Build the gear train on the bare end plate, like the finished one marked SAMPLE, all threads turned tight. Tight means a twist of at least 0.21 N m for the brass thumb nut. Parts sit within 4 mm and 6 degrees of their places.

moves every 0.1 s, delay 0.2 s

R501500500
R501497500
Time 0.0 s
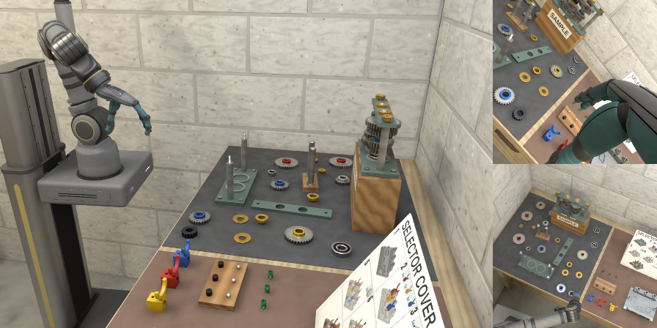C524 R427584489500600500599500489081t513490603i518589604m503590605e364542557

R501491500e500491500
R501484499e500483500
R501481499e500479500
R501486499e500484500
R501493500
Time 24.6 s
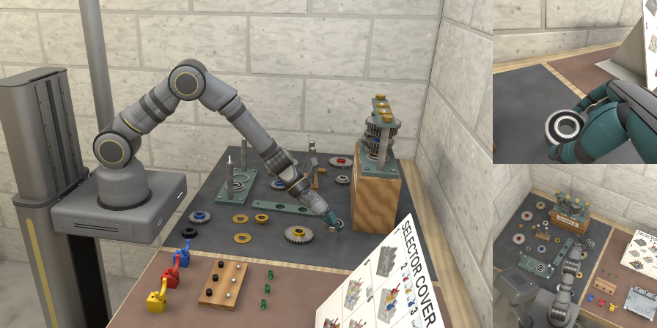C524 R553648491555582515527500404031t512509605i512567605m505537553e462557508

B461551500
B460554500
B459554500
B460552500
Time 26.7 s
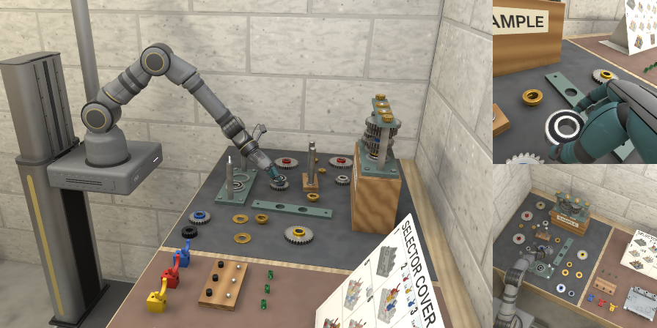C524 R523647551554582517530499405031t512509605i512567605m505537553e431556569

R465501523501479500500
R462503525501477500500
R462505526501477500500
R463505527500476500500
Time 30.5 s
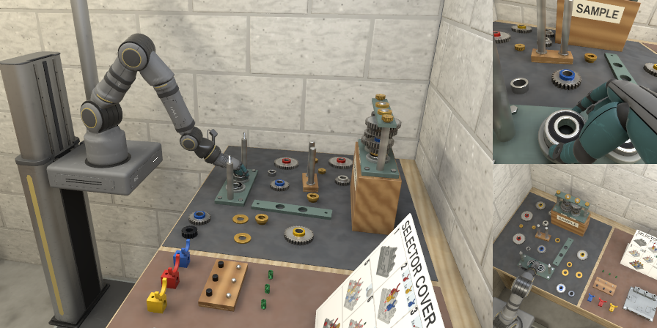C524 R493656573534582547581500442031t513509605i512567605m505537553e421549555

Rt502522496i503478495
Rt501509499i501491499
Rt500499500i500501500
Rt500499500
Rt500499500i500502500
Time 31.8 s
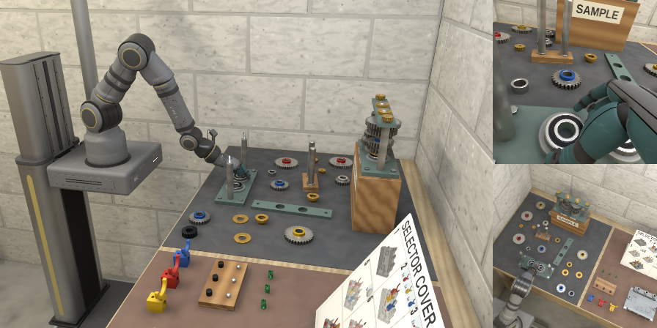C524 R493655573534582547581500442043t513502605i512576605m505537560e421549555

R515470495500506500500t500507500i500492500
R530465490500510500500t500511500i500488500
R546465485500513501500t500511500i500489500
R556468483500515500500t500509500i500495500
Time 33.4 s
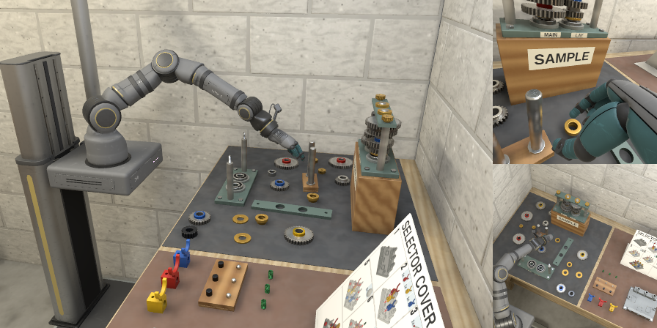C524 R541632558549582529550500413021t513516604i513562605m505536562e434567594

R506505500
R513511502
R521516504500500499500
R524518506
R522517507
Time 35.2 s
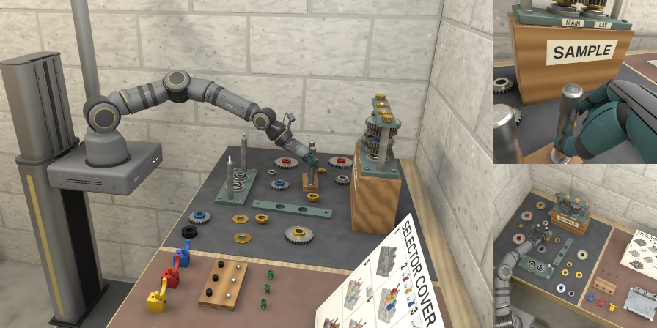C524 R553641562550582528550499413014t513521604i513558605m505536562e442583594

Rt500503500i500495500
Rt500504500i500495500
Rt500499500i500494500
Rt500505499i500494498
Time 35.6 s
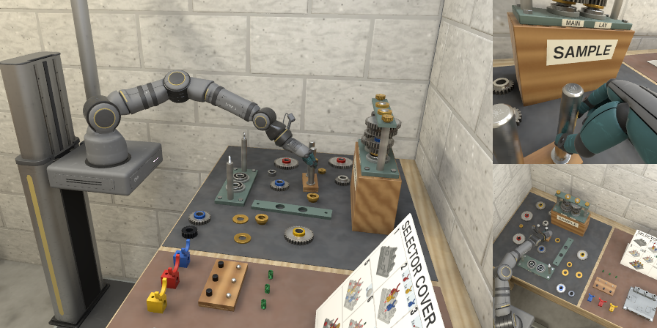C524 R553641562550582528550499413009t513523605i513553606m505536562e442583594

Rt501514496i502486495m500500498
R500500500t502524491i504480490m500500497
Rt502525491i504479490
Rt502525491i504478490m500500497
Rm500500497
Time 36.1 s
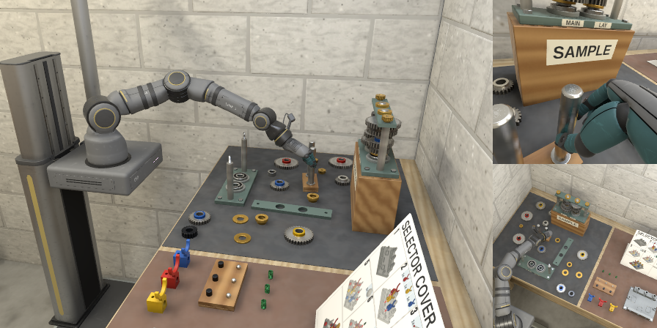C524 R553641562550582528550500413007t513524604i513550605m505537560e442584594

hold
Rm500500497
hold
hold
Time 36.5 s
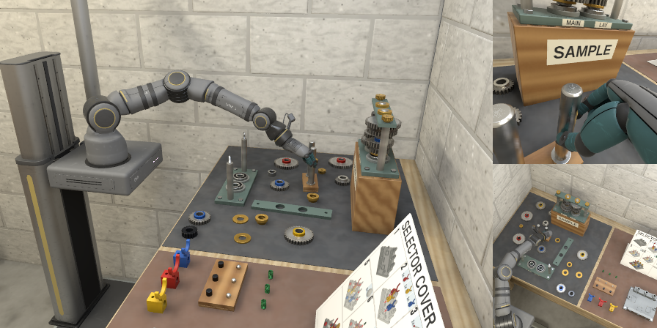C524 R553641562550582528550500413007t513525604i514551605m505537556e442584594

R500489499m500500498
R499478499
R494472500500501500500
R486472501500503500500t504523491i503477489m500501498
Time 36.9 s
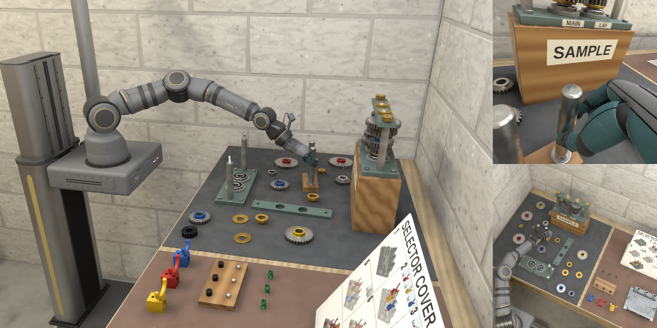C524 R553639562550582528550500413007t512525604i514551605m505537555e442583594

R471478504500506500500
R457483507500508500500
R443489510501511500500
R435493511501512500500t506523491
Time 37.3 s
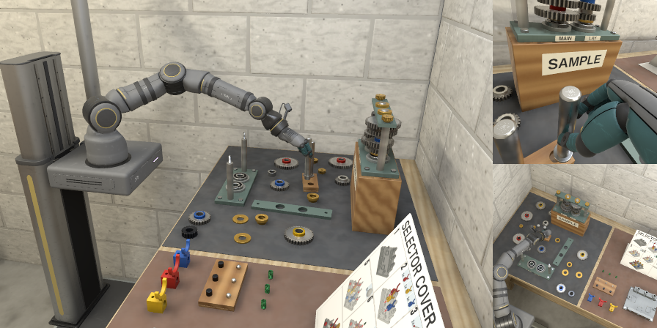C524 R545631564551582526545500411007t511525604i515551605m505538553e436575600

R432496512500513500500e451486546
R431497511500513500500e448495546
R431499511500514500500e446503544
R431500511500514500500
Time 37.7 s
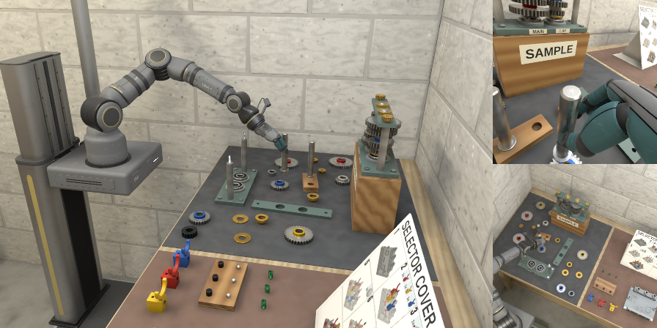C524 R524630568555582519533500405007t512525604i515551606m505538553e420568614

R433502511500513500500
R437504511500513500500t506523491
R449507508500511500500
R463509505500508500500
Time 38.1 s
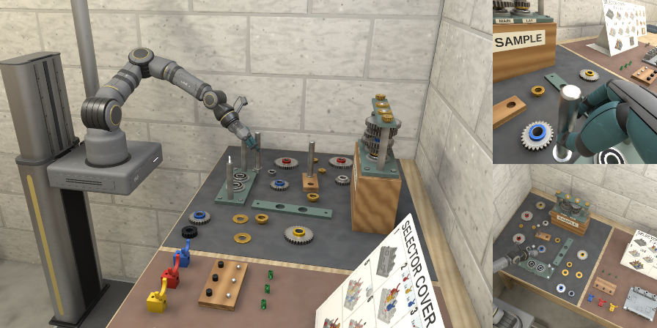C524 R502631572557581511518500402007t512525604i515551606m505538553e402571626

R479507502500505501500
hold
hold
hold
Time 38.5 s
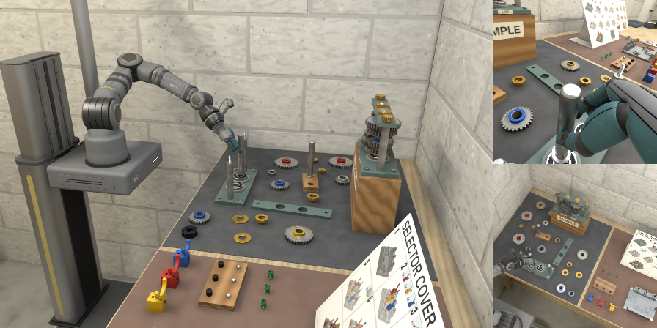C524 R493633573557582507511500401007t513525604i515551605m505538553e394575631

hold
hold
R500501499
R499504500
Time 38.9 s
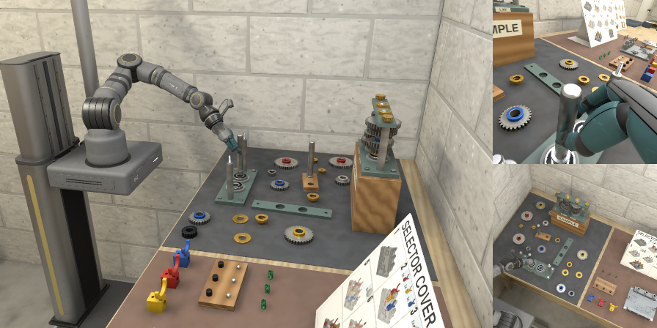C524 R493633573557582506511500401007t513525604i515551605m505538553e394576631

R499506500
R499506499t506524490
R499506498
R500506498501500500500
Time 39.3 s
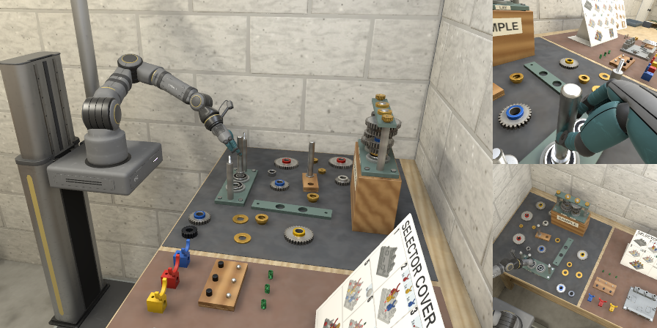C524 R492635574557582506511500401007t514525604i515551606m505538553e394576631

R500506498
R500506498502500500500
R500505498
R499504499
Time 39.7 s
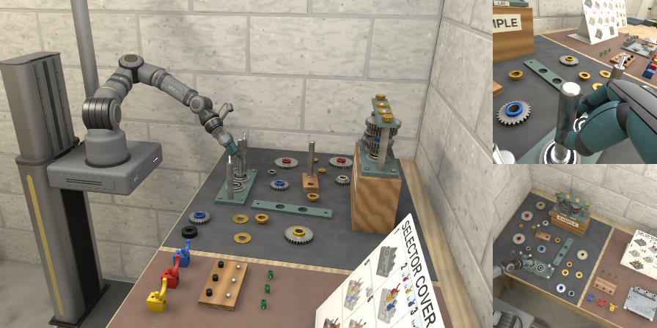C524 R492638573557582507511501401007t515525604i515551606m505538553e395576631

hold
R500499499t503523491
hold
hold
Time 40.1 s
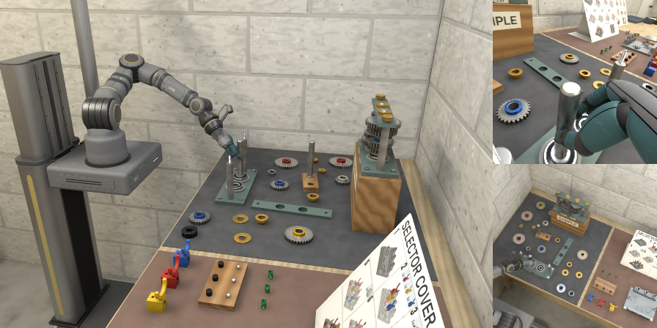C524 R492639573557582508511502401007t516525604i515551605m505538553e395576631

hold
R500499499
hold
R500500499t503521492i502479491
Rt501510498i500490497
Rt500499500i499500500
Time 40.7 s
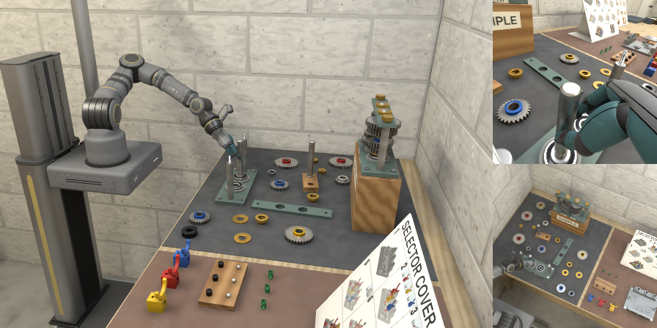C524 R492638573557582508511502401007t515525604i515551606m505538553e395576631

Rt500499500i500501500
Rt500499500i500502500
Rt501499500i501502500
Rt500497500i500504500
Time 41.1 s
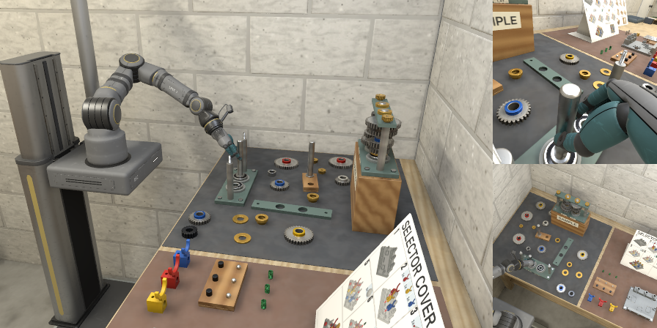C524 R492638573557582508511502401011t515522605i514553606m505538553e395576631

Rt499493500i499509500m500499504
Ri499508500m500500505
Rt499497500m500500505
Rt499500500i499502500m500500505
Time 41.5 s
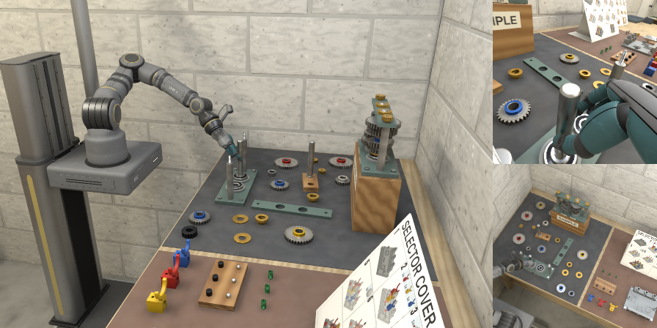C524 R492638573557582508511502401019t514517605i514560606m505537556e395576630

Rt499501500m500500504
Rm500499504
R500491499
R500479499
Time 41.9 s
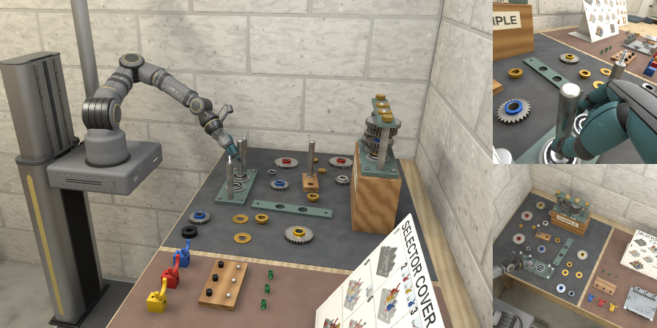C524 R492638573557582508511502401020t513517605i513562606m505537561e395576630

R500463499
R501450499
R507449498500496500500
R515456497500491500500
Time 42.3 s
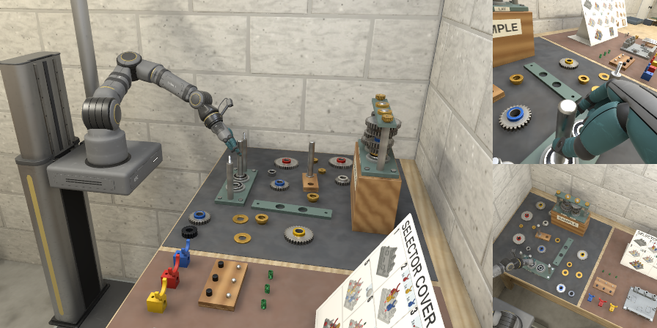C524 R492629573557582508511502401020t513517605i513562606m505536562e393573630

R530470495499485500500t500499500i500501500
R544483493499480500500
R554494492499478500500
R559501492500476499500
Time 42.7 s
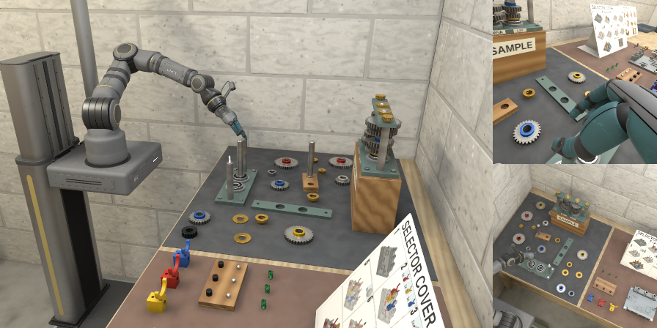C524 R500617573555582515525501403021t513516605i513563606m505536562e397563623

R560505492500476499500
R560507492500476498500
R560509492500476498500
R560512493500476498500
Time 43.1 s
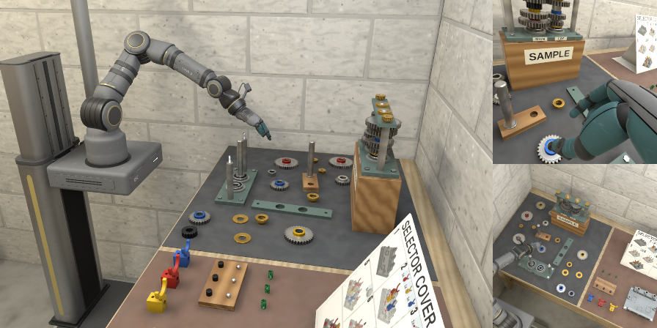C524 R519619571548583528550501413021t513516605i513563606m505536562e413553605

R557516493501476498500e548515438
R553521494501476499500e546525444
R541525494501479499500
R528526496501484499500
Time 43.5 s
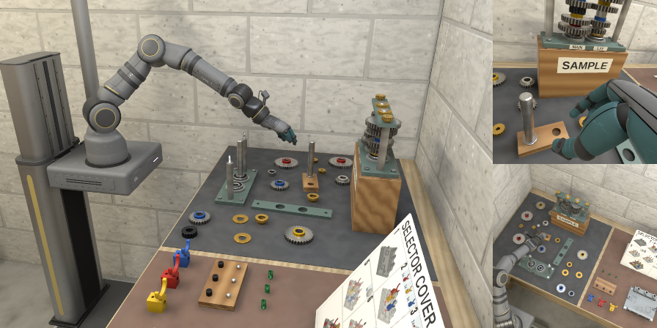C524 R540625569538583541573500432021t513516605i513563606m505536562e429556585

R515520497501489499500
hold
hold
hold
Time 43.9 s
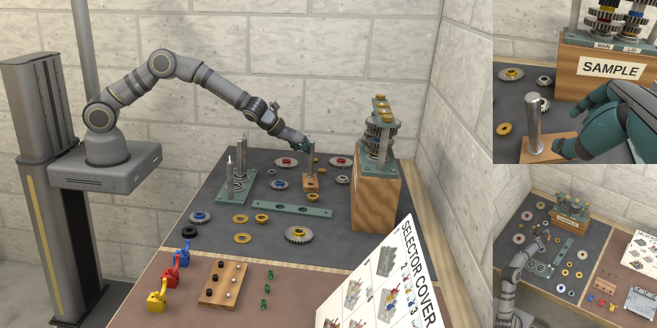C524 R545631568533582546581500441021t513516605i513563606m505536562e436562575

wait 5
R499500500
hold
hold
hold
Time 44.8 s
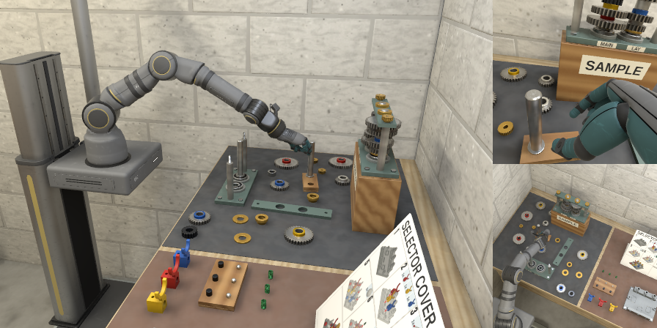C524 R545632568533582546581500442021t513516605i513563606m505536562e437563574

R506504503
R512509508
R518515513
R520518516500501499500
R517517517
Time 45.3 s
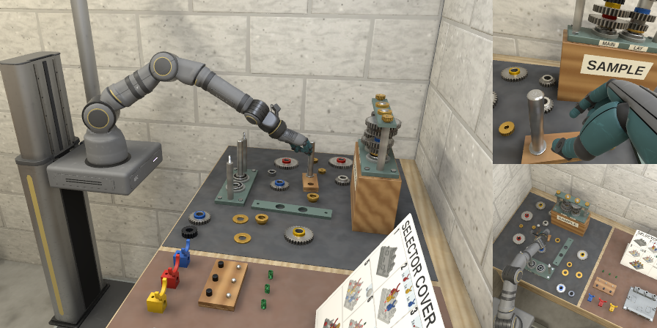C524 R547633570533582546581500442021t513516605i513563606m505536562e439566576

R513513515
R510510512
R508508510
R505505507
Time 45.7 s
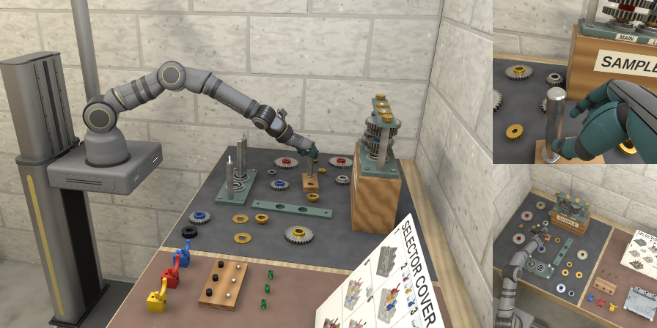C524 R553639575534582546581500441021t513516605i513563606m505536562e442574579

hold
hold
hold
Rt500504500i500495500
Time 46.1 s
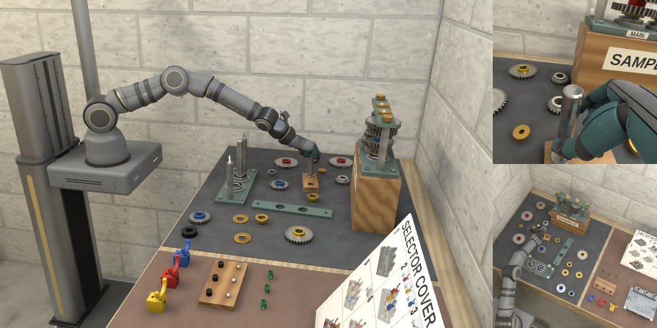C524 R554641577534582546581499441021t513516605i513563606m505536562e443576580

Rt500506500i500493500
hold
Rt500506500i500493500
Rt499505500i500493500
Rt499505500i500493500
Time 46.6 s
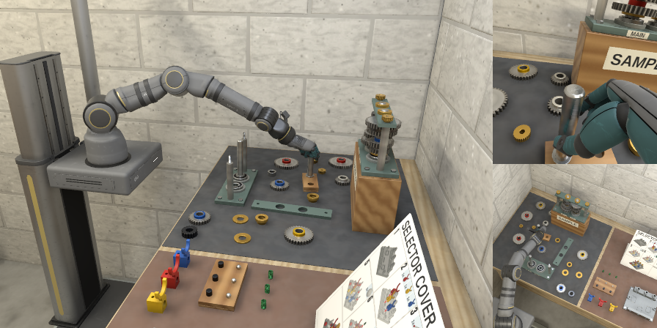C524 R554641577534582546581499441013t513521605i513557606m505536562e443576580

Rt499501499
Rt501510497i502489496m500500499
Rt502519493i503481492m500500497
Rt503526490i505476488
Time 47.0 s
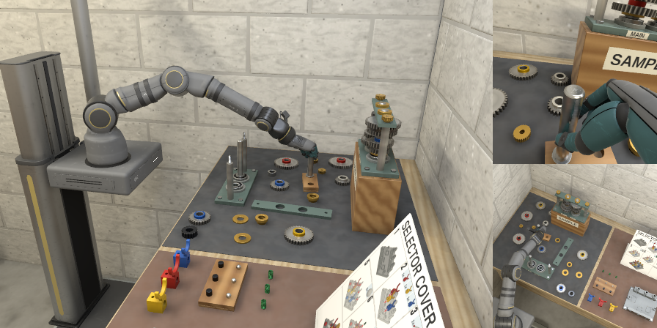C524 R554641577534582546581499441009t513523605i513552607m505536562e443576580

Rm500500497
Rm500500497
hold
Rm500500497
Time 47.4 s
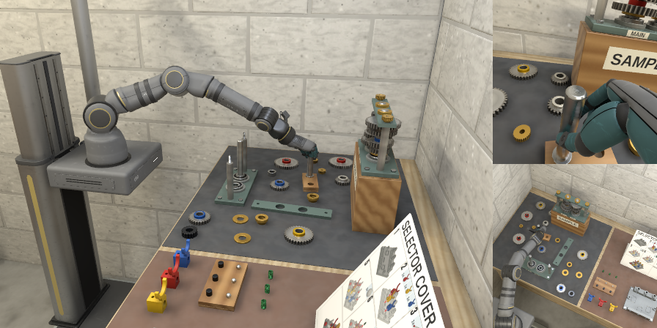C524 R554641577534582546581499441006t513525604i513550605m505537559e443576580

hold
hold
Rm500500498
hold
R500498498
Rm500501498
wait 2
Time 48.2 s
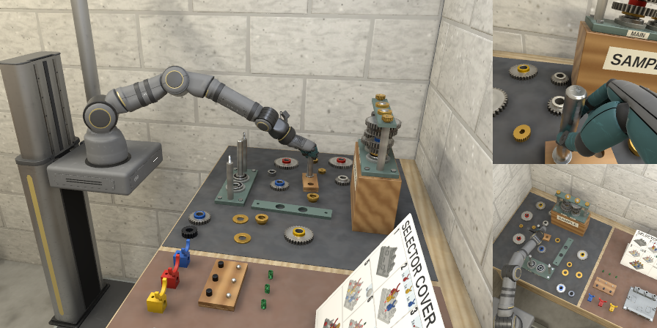C524 R554641577534582546581499441007t513525604i513551605m505537554e443576580

Rt502519494i503482493
Rt501507498i501494498
Rt500499500i500501500m500500501
Rt500499500i500501500
R499499499t500498500i500501500
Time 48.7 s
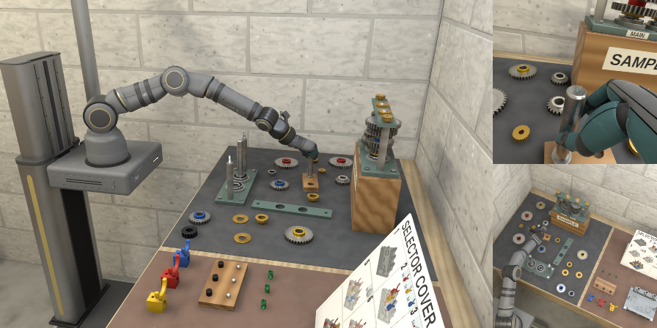C524 R555641577534582546581499441008t513524604i513552606m505538553e443576580

Rt500498500i500501500
Rt500495500i500506500m500499501
Rt500492500i500510500m500500502
Rt500494500i500508500m500498504
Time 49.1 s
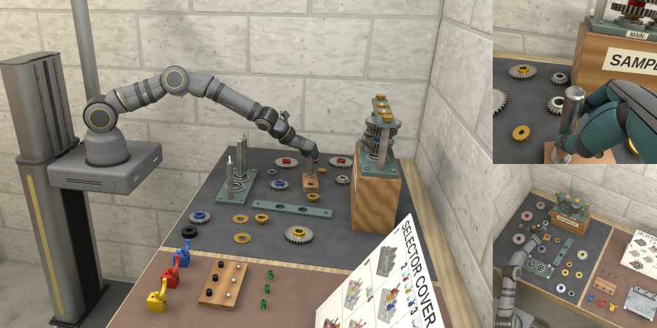C524 R554640577534582546581499441013t512521605i513554606m505538554e443576580

Rt500497500m500499506
Rm500499506
hold
R500498499m500501503
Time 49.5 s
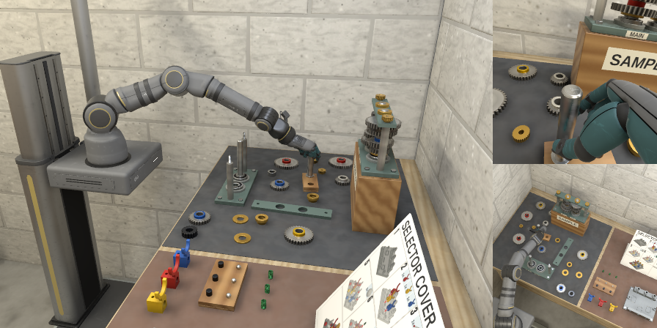C524 R554640577534582546581499441021t512516605i513562606m505536560e443576580

R500491499
R499483499
R496478497
R492478492
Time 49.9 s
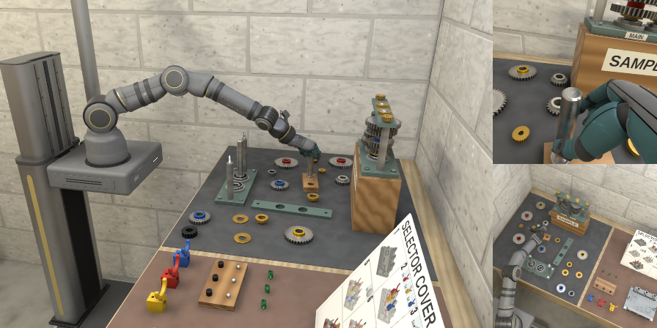C524 R554637577534582546581499441022t512516605i513562606m505537562e443575580

R485483484
R479487478
R477492477
R479496480
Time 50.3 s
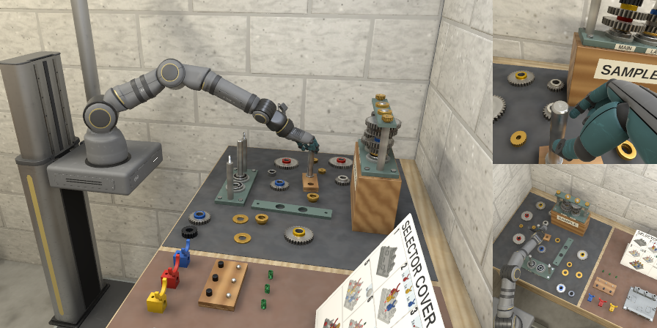C524 R550632573534582546581499441022t512516605i513563606m505537563e440568578

R486498487
hold
hold
hold
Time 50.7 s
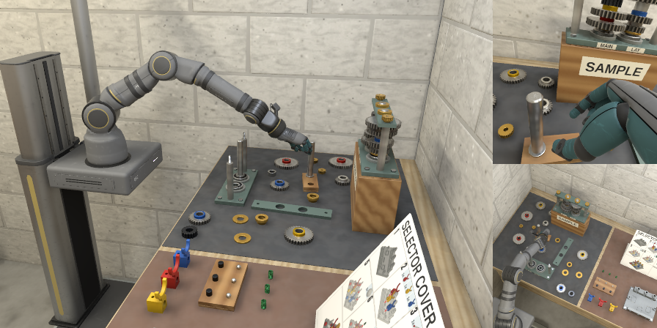C524 R545631568534582546581499441022t512516605i513563606m505537563e436562574

hold
R505505503
R511511507
R517517513501499501500
R520519516
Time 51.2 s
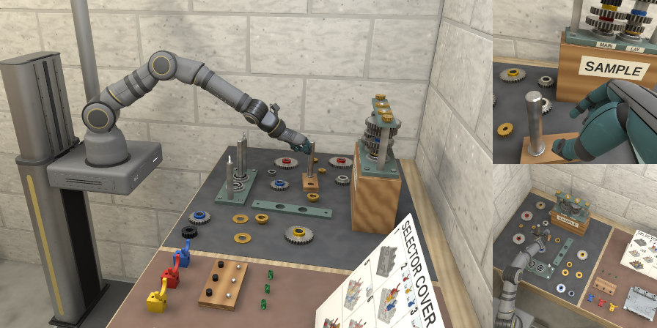C524 R546633569534582546581499441022t512516605i513563606m505537563e437564574

R517517517
R513514515500500500500
R509510513
R507508511
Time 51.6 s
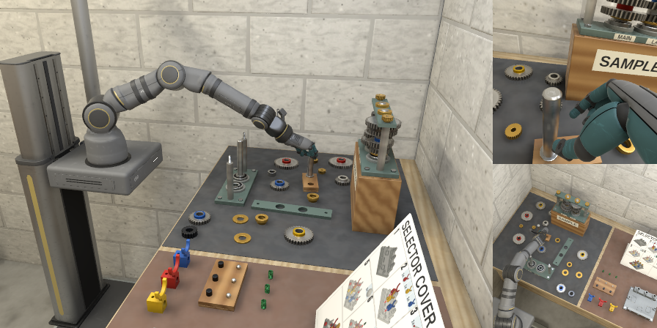C524 R552639574533582547581501442022t512516605i513563606m505537563e442573578

R505505507
hold
hold
hold
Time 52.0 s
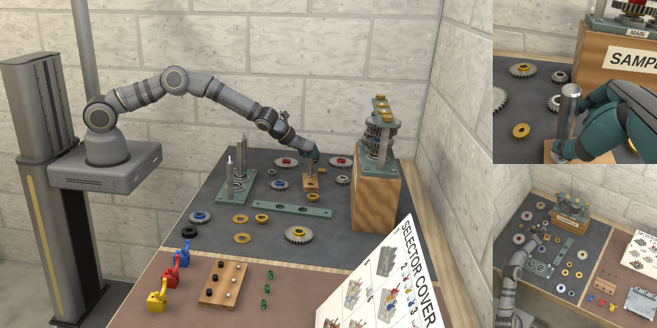C524 R554641577533582547581501442022t512516605i513563606m505537563e443576579

Rt500503500i500495500
Rt500505500i500493500
Rt500505500
Rt500505500i500493500
Rt500504500i500493500
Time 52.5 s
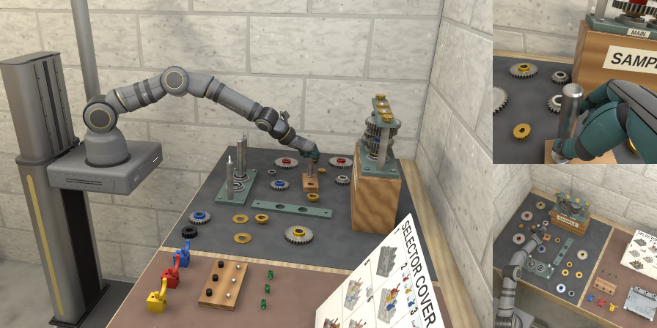C524 R554641577533582547581501442016t512519605i513558606m506537563e443576579

Rt500504500i500493500
Rt500504500i501492499
Rt500504499i501493498
Rt501514496i502485494m500500498
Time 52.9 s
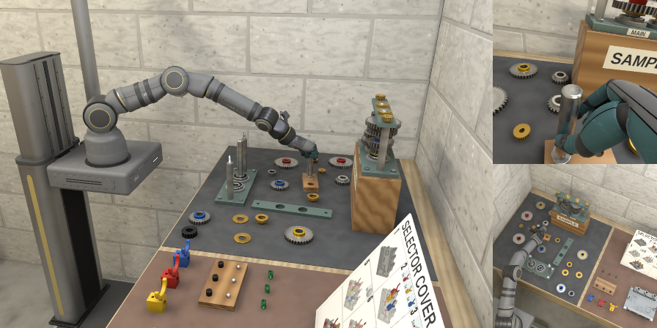C524 R554641577533582547581500442010t513522605i513552606m506537563e443576579

Rt502523492i504478490m500500497
Rt503525490i505477489
Rt503526490i505476489m500500497
Rm500500497
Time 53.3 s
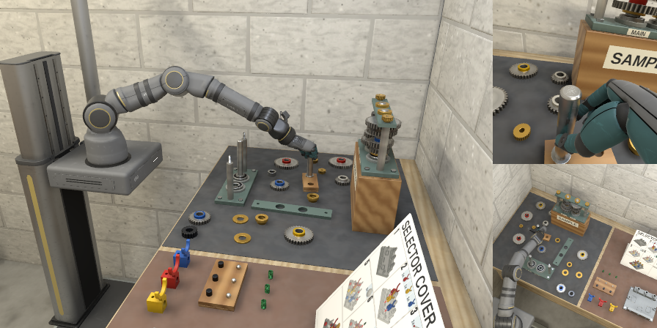C524 R554641577533582547581501442008t512523605i513549605m506537561e443576579

hold
Rm500500497
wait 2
R500488499t503524491i505475488m500500498
R499477499500501500500
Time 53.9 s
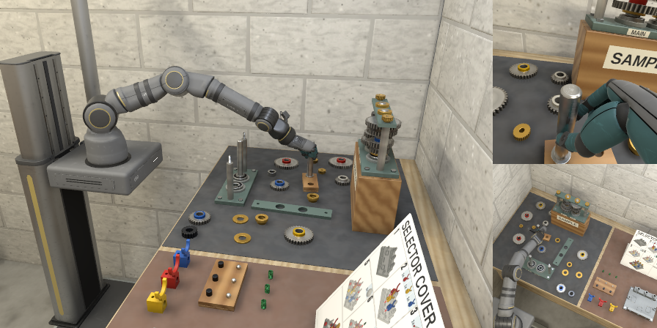C524 R554641577533582547581500442007t513524604i513550606m506537556e443576579

R494467497500505500500
R485463495500509500500m500500498
R472467491500515500500
R460473487500519500500
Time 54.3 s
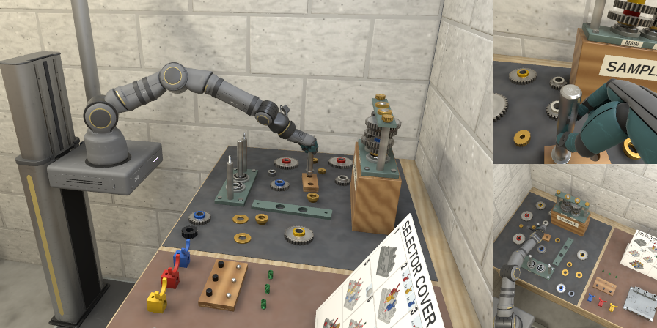C524 R553633577535582545579501438007t512524604i513550606m506537554e441571582

R451481485500522500500
R446487483500523500500
R444492482500523500500e461484544
R444495481500523500500
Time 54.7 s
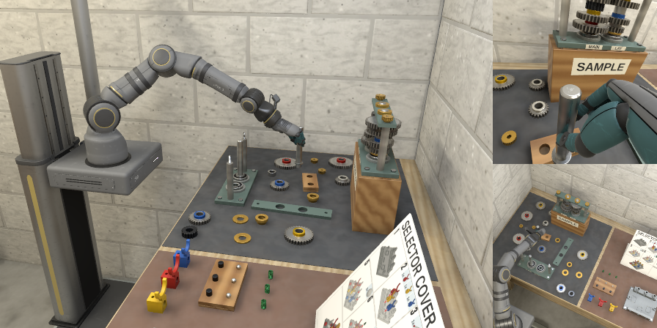C524 R539626572544582536563500422007t512524604i513550606m506537553e430560593

R444496481500523500500
R445497482500524500500
R445498482500524500500
R445499483500524500500
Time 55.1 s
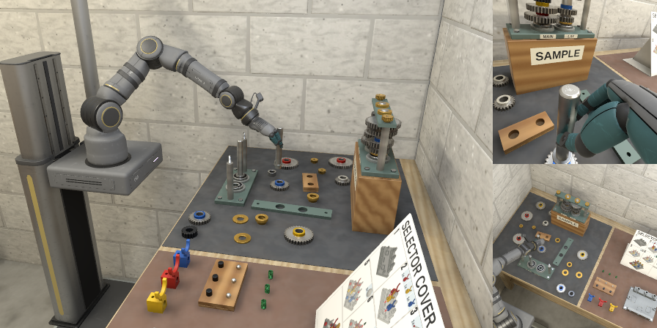C524 R519625566553582522538501407007t512524604i513550606m506537553e417558607

R445501483499523500500
R446504483499523500500
R449509483499523500500
R453513484500522500500
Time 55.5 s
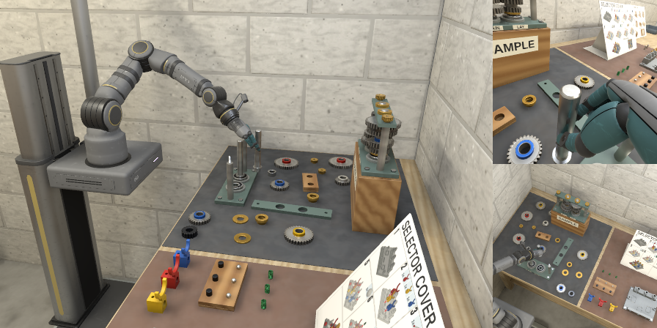C524 R503626561556582510516501401007t512524604i513550606m506537553e407565621

R464516488500518500500
R476517492499514501500
R488513495499509501500
hold
